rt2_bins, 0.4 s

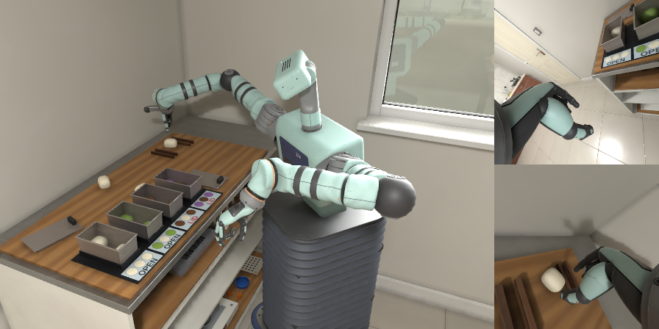R 381 -680 122, -2 -1 -100, -39 -92 2, 25, tips 12 13 104, 13 65 105, 5 36 62. L 460 269 185, 0 0 -100, -100 0 0, 26, tips 13 -13 105, 12 -65 105, 6 -37 62. Base. Camera 765 1055 849, -36 -81 -47, -91 41 -1

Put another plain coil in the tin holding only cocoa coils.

0 120 107 116 133 126 114 176 128 128 128 128 128 128 128 128 128 128 128 128 128 128 128 175 128 128 128 128 128 128 128 128 128 128 128 128
